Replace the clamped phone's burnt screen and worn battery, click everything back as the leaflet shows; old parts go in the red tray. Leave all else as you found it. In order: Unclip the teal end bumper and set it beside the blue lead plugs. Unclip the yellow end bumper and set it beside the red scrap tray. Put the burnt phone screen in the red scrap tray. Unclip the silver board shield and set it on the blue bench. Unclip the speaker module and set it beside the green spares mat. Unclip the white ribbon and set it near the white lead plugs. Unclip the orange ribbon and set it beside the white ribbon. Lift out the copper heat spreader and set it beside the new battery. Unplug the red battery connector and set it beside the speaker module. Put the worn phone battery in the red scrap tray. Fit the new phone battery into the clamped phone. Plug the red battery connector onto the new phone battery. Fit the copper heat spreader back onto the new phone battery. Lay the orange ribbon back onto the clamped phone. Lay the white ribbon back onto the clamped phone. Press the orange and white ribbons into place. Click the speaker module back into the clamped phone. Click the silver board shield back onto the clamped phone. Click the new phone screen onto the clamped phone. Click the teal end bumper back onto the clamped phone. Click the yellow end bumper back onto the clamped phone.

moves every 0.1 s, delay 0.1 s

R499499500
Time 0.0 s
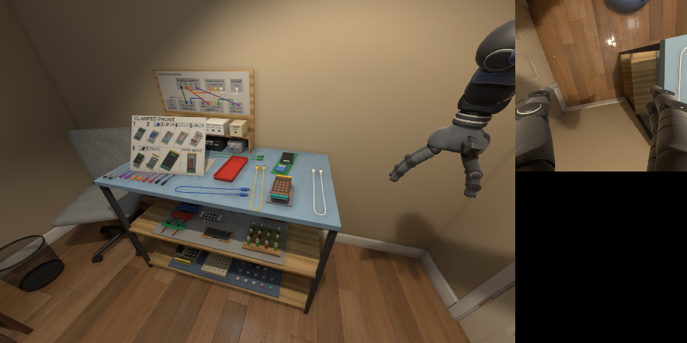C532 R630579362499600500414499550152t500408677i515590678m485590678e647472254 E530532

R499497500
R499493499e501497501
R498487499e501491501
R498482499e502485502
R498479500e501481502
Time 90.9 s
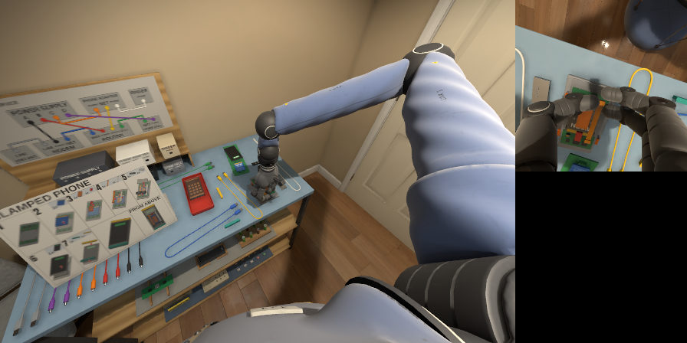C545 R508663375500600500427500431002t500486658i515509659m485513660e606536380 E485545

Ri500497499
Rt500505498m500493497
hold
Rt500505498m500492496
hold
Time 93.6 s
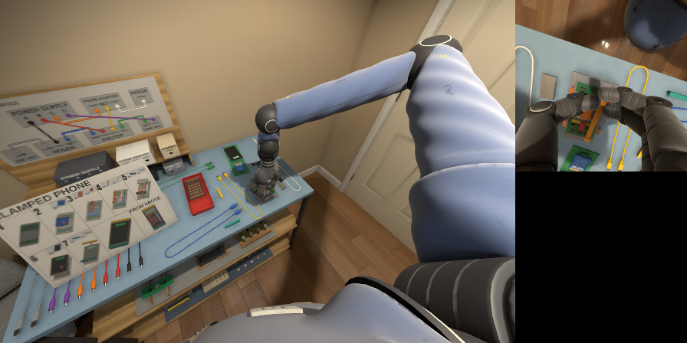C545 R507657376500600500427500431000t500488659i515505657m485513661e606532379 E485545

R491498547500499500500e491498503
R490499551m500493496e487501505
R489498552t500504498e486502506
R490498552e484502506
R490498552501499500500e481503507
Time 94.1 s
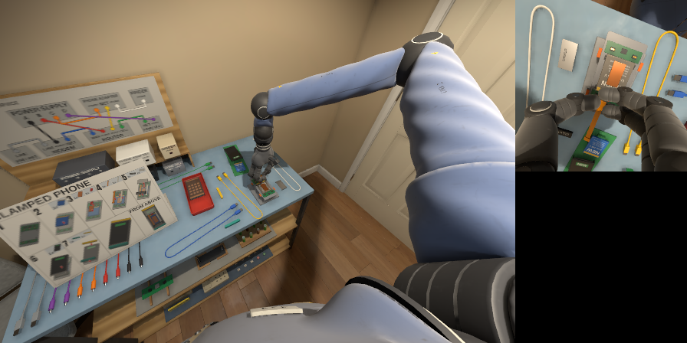C545 R503657400500600499428499431000t500488659i515505658m485513661e601531381 E485545

R489498552e478504508
R489498552e477503508
R489498551e475503508
R489498552502499500500e472503508
R490499552e470505508
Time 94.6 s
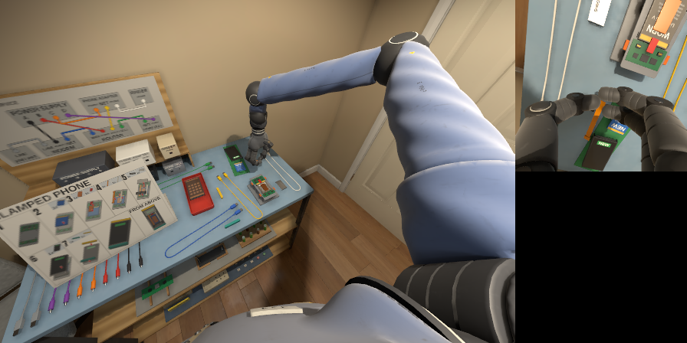C545 R499656428500600499429499430000t500488659i515505658m485512660e589531385 E485545

R490499552e467505508
R490499552501499500500
R489502551
R489509549
R491520541m500494497
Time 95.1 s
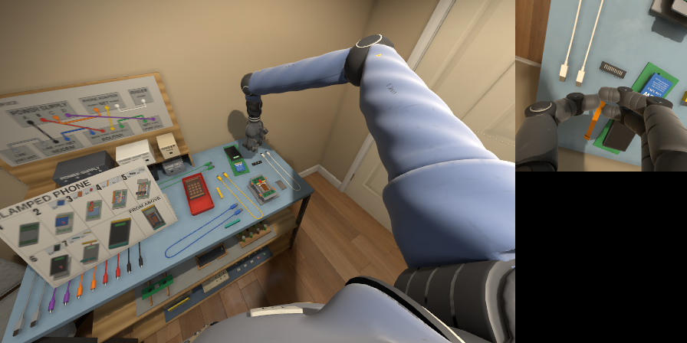C545 R494657456500600498430499429000t500487660i515505658m485512660e571534389 E485545

R494533529
R496535516
R498528506
R499518500
R500512499e495510501
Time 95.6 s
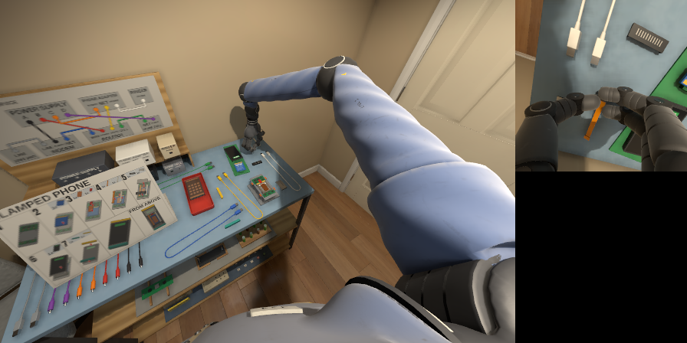C546 R492671470500600499430499429000t500488660i515505658m485512660e557546391 E485545

R499508498
hold
hold
hold
Rt500502499m500497499
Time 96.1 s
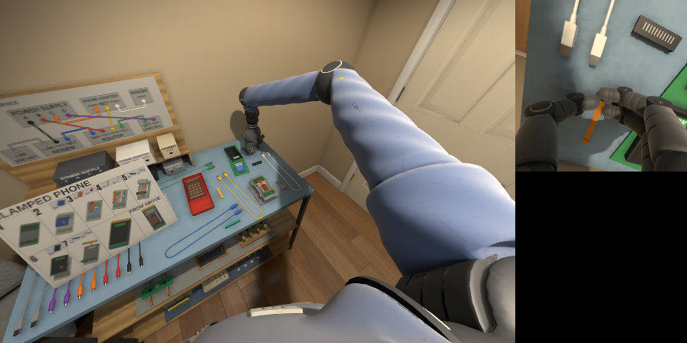C545 R492676471500600500430500429000t500487660i515505658m485512660e557548392 E485545

Rt500499500m500499500
Rt500498500i500502500m500502500
R500498499t500497500i500503500m500503500
R500492499t500496500i500505500m500505500
R500483498t500492500i500511501m500508500
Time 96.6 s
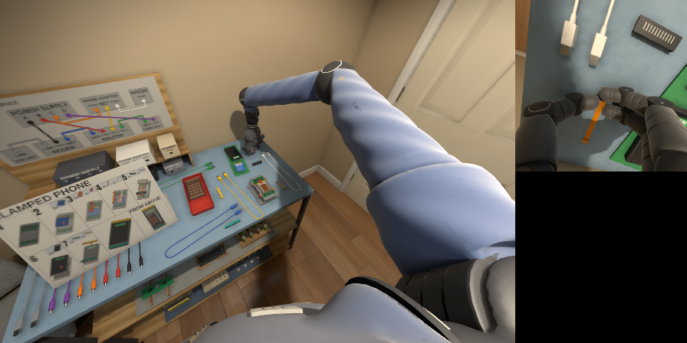C546 R492675470500600500430500429003t500485659i515507658m485514660e557548392 E485545

R500472495t500491500i500513501m500508500
R501464489i500511501m500505500
R504462477500501500500
R506467464500503500500i500503501e529478495
R508478455500505500500e534484494
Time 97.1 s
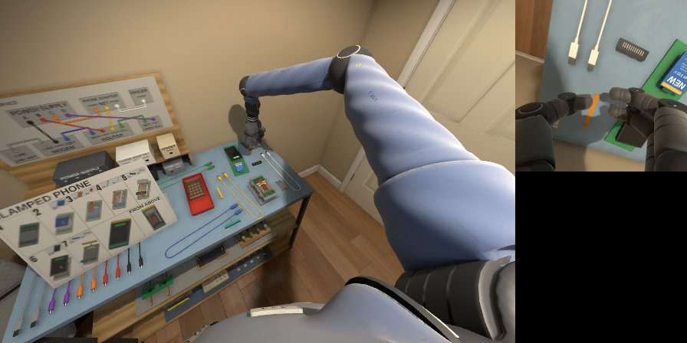C546 R493660464500600501429500430023t500476659i515521660m485522660e564539391 E485545

R509489449499506500500t500500499e534493494
R510497447499505500500e534499494
R509499446499505500500e531502494
R509500446499505500500e531501493
R509500446498505500500
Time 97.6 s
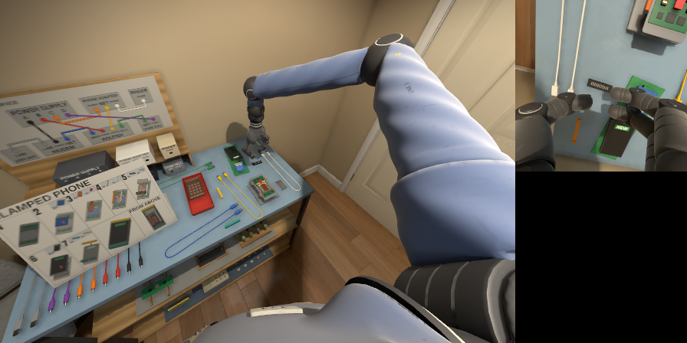C545 R497656438500600501423501437024t500476658i515522660m485522660e584532386 E485545

R509499446498505500500
R509500445499506500500
R510500445499506500500e522503493
R510500446499505500500e520501493
R509499446499505500500e519502493
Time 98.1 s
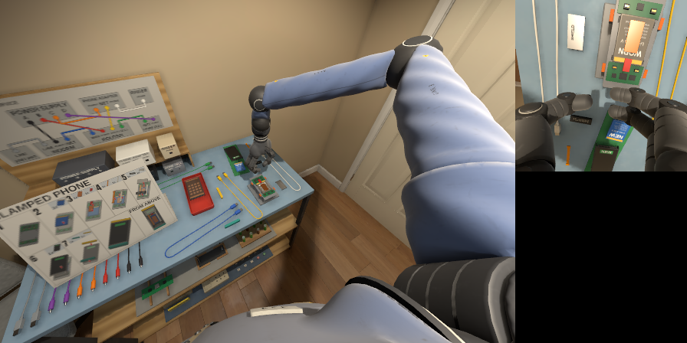C545 R502656410500600501417500445024t500476658i515522660m485522660e598533382 E485545

R508500447499505500500e517505494
R507503454499504500500e512508496
R506508463498503500500e508509498
R503512478498502500500
R501512491
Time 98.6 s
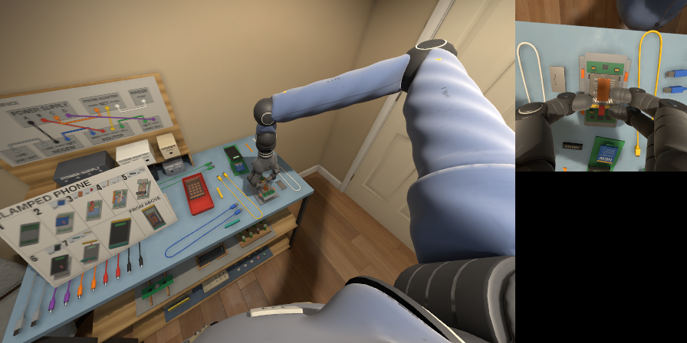C545 R506659387500600501413500451024t500476658i515522660m485522660e605534380 E485545

R500511498
R499509500
R499505499
hold
hold
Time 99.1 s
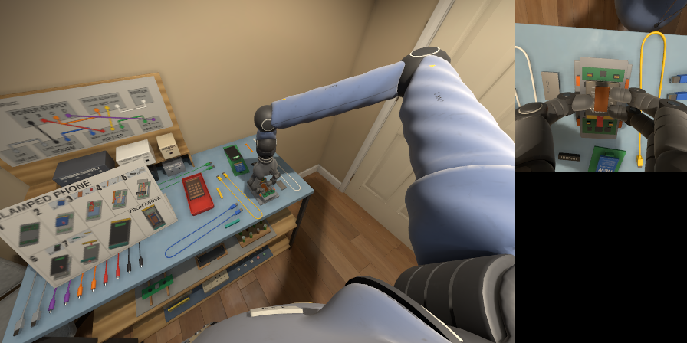C545 R506664387499600500413499451024t500476658i515522660m485522660e605538380 E485545

Rt500505500i500495500m500495500
hold
Ri500495500m500495500
Rt500503500i500495500m500495500
Rt500503500i500501500m500501500
Rt500500499i500499499m500498499
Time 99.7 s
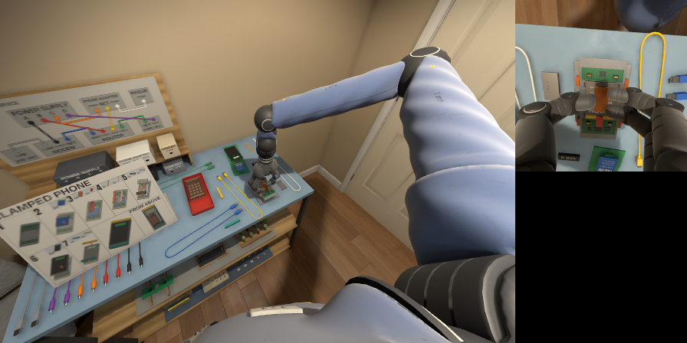C545 R506663387499600500413499451015t500480659i515518661m485518661e605538380 E485545

Rt500504497i500495497m500495497
R500500499t500507495i500491496m500491496
Rt500509495i500491496m500491496
Rt500510495i500490496m500490496
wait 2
R500499499
R500497499
R500494499
R500492499
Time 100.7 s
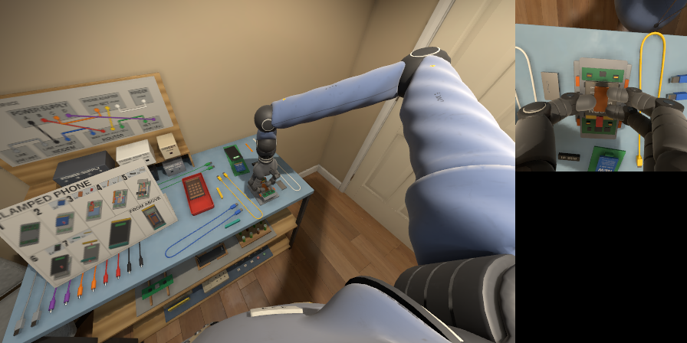C545 R506663387499600500413499451014t500481659i515517660m485517660e605538380 E485545

R500491499
R499489499t500508495i500492496m500492496
R499489499t500506496i500494497m500494497
Rt500503498i500496498m500496498
Rt500502499i500497499m500497499
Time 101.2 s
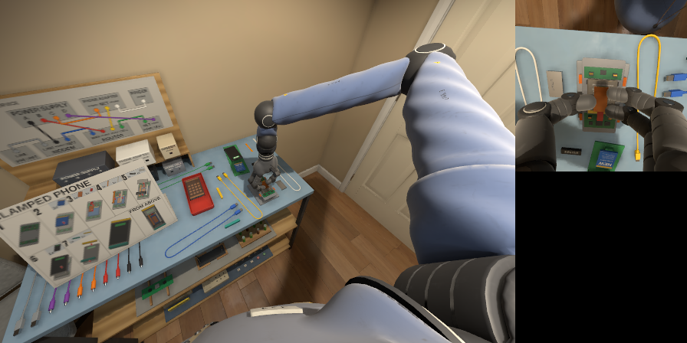C545 R506659387499600500413499451014t500481659i515517660m485517660e606536380 E485545

R499499499
hold
hold
R495494503
R490490509
R480492520e481494506
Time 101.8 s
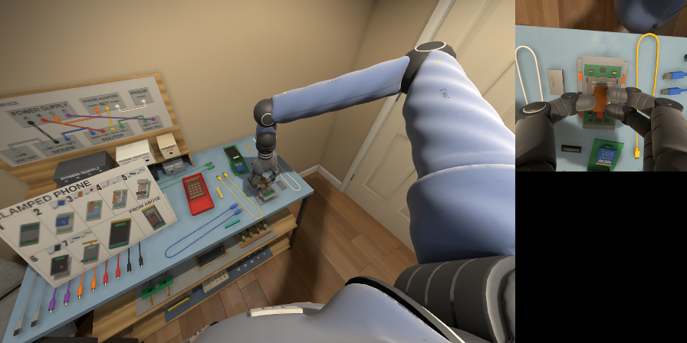C545 R505658388499600500413499451014t500481659i515517660m485517660e605535380 E485545

R472497529500501499500e471495510
R466499534
R465501536
R467509534501500500500
R470518531
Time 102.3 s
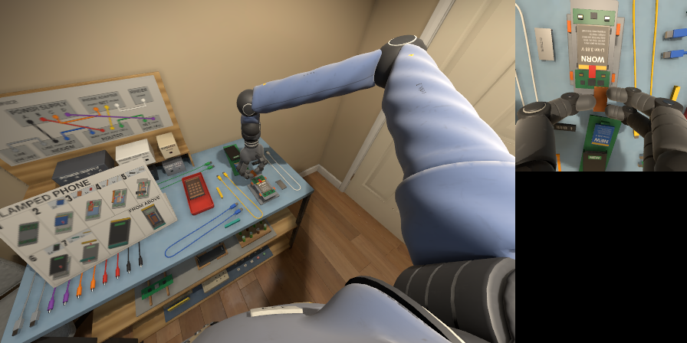C545 R491657404501600499412500452014t500481659i515517660m485517660e590533385 E485545

R477528522e474519509
R486534513e480522507
R494529506e491519504
R498521501e497515502
R500513499
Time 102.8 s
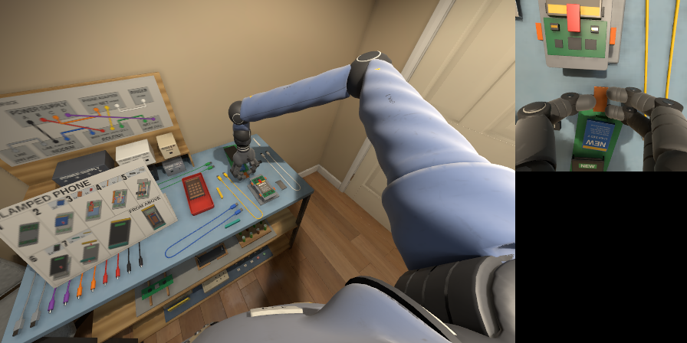C545 R482671414501600499412500452014t500481659i515517660m485517660e577541389 E485545

R500510498
hold
R500501499
hold
hold
